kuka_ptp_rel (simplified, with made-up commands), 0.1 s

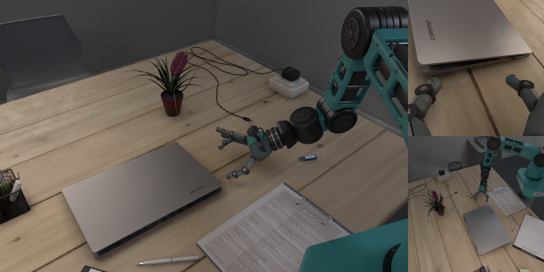R joints 11 70 108 -62 -1 -20, 497 181 55, 20 86 -47, 94 -3 34, 73, tips 0 -47 122, 19 85 110, 0 40 123, -19 85 110. Camera -127 442 676, 74 -23 -63, -29 -96 1

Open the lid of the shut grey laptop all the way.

PTP_REL {A1 0.08, A2 0.26, A3 0.77, A4 -0.28, A5 -0.46, A6 0.31}
GRIP(56.2)
SET_thumb({thumb_x 0.0, thumb_y 2.6, thumb_z 0.2})
SET_middle({middle_x 0.0, middle_y -3.3, middle_z 0.2})
